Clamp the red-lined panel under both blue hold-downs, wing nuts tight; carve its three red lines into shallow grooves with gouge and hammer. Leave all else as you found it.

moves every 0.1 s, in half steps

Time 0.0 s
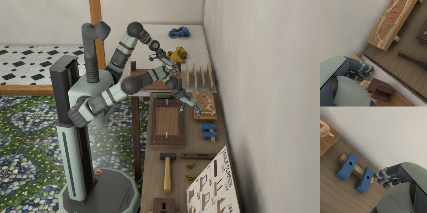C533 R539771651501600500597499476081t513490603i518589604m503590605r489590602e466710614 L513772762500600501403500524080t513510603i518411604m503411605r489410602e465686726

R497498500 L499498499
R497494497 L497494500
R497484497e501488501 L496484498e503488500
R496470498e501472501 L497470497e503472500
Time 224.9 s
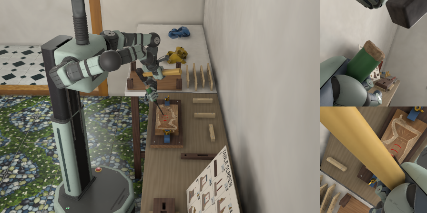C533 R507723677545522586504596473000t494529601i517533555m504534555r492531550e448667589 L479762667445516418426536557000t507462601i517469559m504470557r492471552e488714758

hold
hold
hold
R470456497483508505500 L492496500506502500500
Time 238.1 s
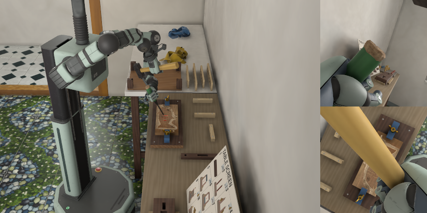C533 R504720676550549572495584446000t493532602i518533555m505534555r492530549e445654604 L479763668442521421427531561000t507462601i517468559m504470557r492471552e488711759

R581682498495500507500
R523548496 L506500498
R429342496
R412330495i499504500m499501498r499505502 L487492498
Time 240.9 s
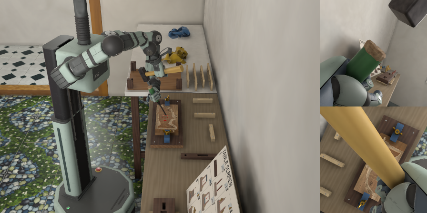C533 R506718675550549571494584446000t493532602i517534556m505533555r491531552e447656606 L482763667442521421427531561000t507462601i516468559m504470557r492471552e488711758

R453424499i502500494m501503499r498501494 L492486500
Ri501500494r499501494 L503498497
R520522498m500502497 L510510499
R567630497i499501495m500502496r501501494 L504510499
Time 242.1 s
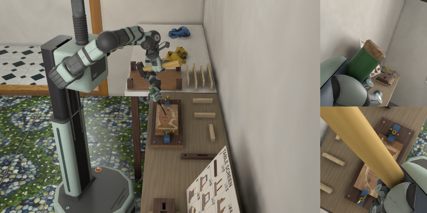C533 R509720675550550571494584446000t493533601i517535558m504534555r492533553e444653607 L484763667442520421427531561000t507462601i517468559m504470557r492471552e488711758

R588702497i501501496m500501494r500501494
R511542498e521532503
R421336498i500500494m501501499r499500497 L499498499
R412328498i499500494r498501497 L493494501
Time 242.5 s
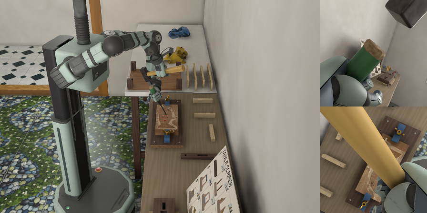C533 R508718675550549571494584446000t493532602i517534556m504533555r492531552e448657607 L484763667443521421427530561000t508462601i517468559m505470557r492471552e488710758

R451426499i499500494m501502499r498501494 L492490500
Ri499500494m501503498r498501494 L500498500
R518522500r500501494 L507510499
R562628498m500502497r501501494
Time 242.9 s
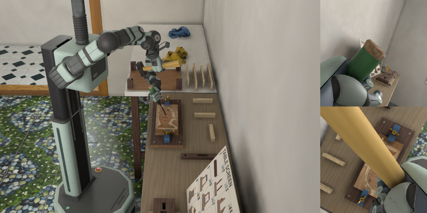C533 R509720676550550571494584446000t493533601i516533554m505534555r491531550e445653606 L484763667442520421427531561000t508462601i517468559m505470557r492471552e488711758

R587700495
R513544496
R422338497 L499498499
R408328499i502504501m499501499r500504501 L489490502
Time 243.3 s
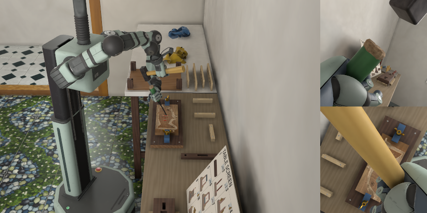C533 R508718675550549571494584446000t493532601i516532554m505534555r491530549e448657607 L484763667443521421427530561000t508462601i517468559m505470557r492471552e488710758

R445432501m499501497 L483482502
R491524502i502505502m499501496r501505501 L483488502
R511562503m499501495r501503498 L481504503
R511558501i500503499m500501494r501502495 L484512503
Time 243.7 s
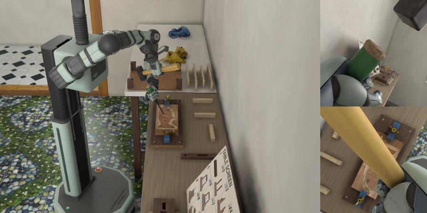C533 R506724676549550571493584445000t493533601i518535558m504534555r492533553e446655606 L480762668442520421427530561000t508462601i517468559m505470557r492471552e488710759

R503530497i499501496r500501494 L487512501
R495508497
hold
Ri500501495m501501499r499500496
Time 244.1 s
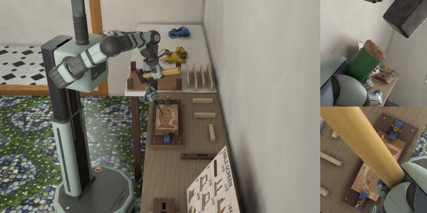C533 R506727676550550571494584446000t493533601i517535556m504533554r492532552e448657607 L479763668442520421427531561000t508462601i516468559m504470557r492471552e488711759

Ri500500494r499500494
Ri500500494m501502499r499501494 L499500499
Ri500500494m501503497
R482470498504500502500i500500494m500502497r500501494
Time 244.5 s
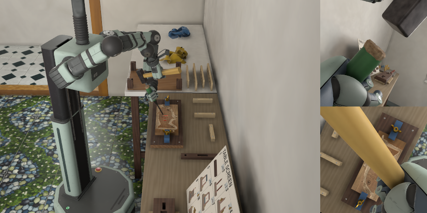C533 R506727676550550571494584446000t493533601i517533555m505534555r491531551e448658607 L479763668442520421427531561000t508462601i517468559m504470557r492471552e488711759

R459422499510498496500m500502496 L496502498501502501500
R489484499510498496500 Le497504503
R564646497 L496502498
R561634496i500504500m500501499r500502499
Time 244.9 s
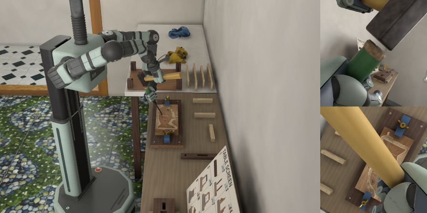C533 R510738676550545574496587450000t493533601i517532554m505533554r492530549e451663604 L478763668442521422428531562000t508462601i516468559m504470557r492471552e487711759

R469424501501500504500i500505501m499501499r501503499
R415316498i501505502m499502498r501504500e424400466 L501500501
R435380496i501504500m499502496e451444482 L496492498
R482466495i501502497m500501495r500502495 L500490494
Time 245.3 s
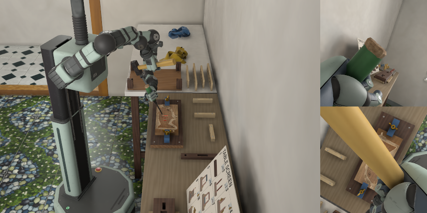C533 R500713676551544574497587451000t493533601i517536558m504534555r492532553e442653600 L478762667442521421427530562000t508462601i516468559m504470557r492471552e487710760

R509496498500500503500i500500494m500501494r500501494 L507502496
R541570498 L506510498
R588692497
R557642498m501501499r499501496
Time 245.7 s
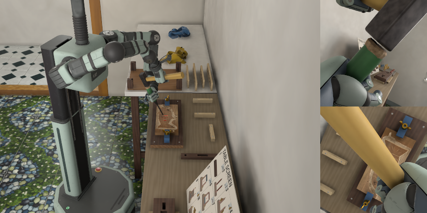C533 R513738676550544574496587451000t493533601i517534556m504533554r492530550e451663604 L480763667442521421427530562000t508462601i516468559m504470557r492471552e488711759

R459424499i500501495m501502499r499502495
R411312496m501503499r498502497 L496496501
R435378499i500501495 L493490501
R482468498m500502497r500502495 L500490497
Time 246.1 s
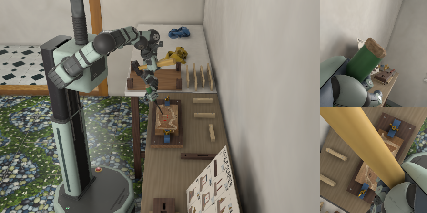C533 R500714676551544574498587450000t493534601i517533555m505534555r490530551e442652601 L479762667442521421427530562000t508462601i516468559m504470557r492471552e488710759

Rm500502496r502502495 L509506498
R540570497 L507512499
R588692497i500503499m499500498r501502498
R558640496i501504500m499501498r500503498
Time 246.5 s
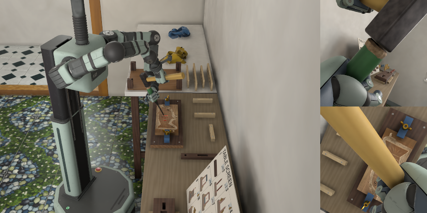C533 R513738675550544574496587451000t493533601i517534556m504533555r492530550e451663604 L480763667442521421427530562000t508462601i516468559m504470557r492471552e488711759

R458422498m499501497r500503498
R411312496m500502496e425396467 L497496500
R436376501i500502497r499502496 L494490500
R485466498i500501495m501501495r499501494 L501490499
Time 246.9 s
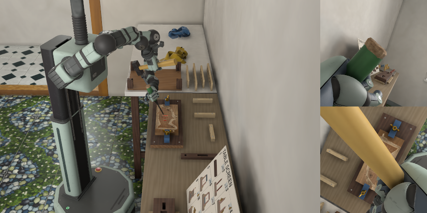C533 R501713675551543574498587451000t493533601i517535556m504534555r491532552e443653601 L480762667442521421428530562000t508462601i516468559m504470557r492471552e488710759

L509504498
R540570497 L507512499
R588690497
R557642498i500502497m500501499r501501497
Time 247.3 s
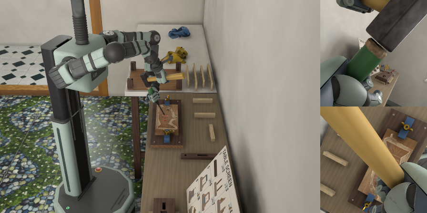C533 R514738675550544574496587451000t493533602i517534556m505533554r491530550e451664604 L482763667442521421427530562000t508462601i516468559m504470557r492471552e488711758

R458422498m500502499r501502496
R412312498i499501496m499503499r501503498 L497496500
R438376502i499501495 L496490501
R485468498m500502497r501502496 L503490500
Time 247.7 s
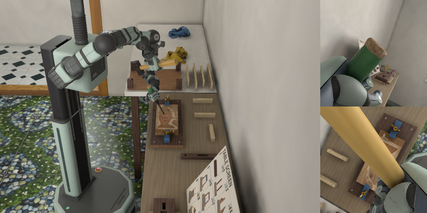C533 R502713675551544574498587450000t493533601i516533555m504534555r492531551e443653601 L481762667442521421427530562000t508462601i516468559m504470557r492471552e488710759

R510498499i500501495m500502496r500502495 L510504499
R541570498 L506510498
R588690497
R557642495i501503499m501500499r499502498
